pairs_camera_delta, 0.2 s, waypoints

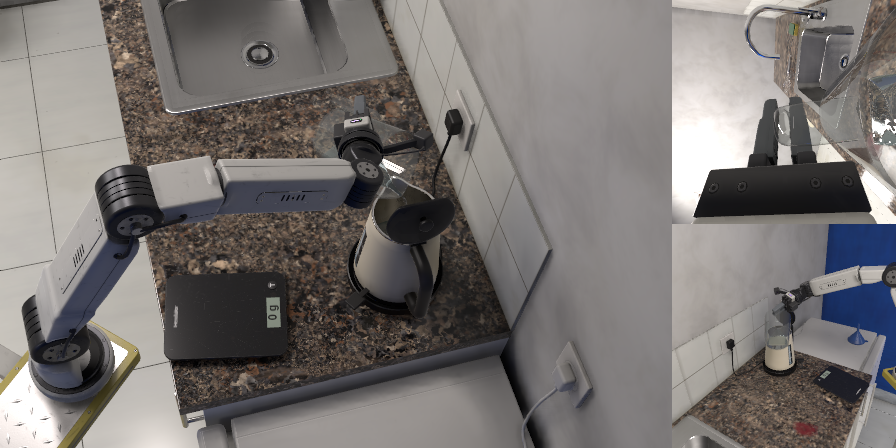R 41 -188 1541, 3 -68 73, 23 72 66, 10. Camera 1591, 5 -52 -85

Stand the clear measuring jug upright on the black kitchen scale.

position x=-15 y=-6 z=+15 rotation rx=-5.6 ry=+4.8 rz=-3.3 grip=-10
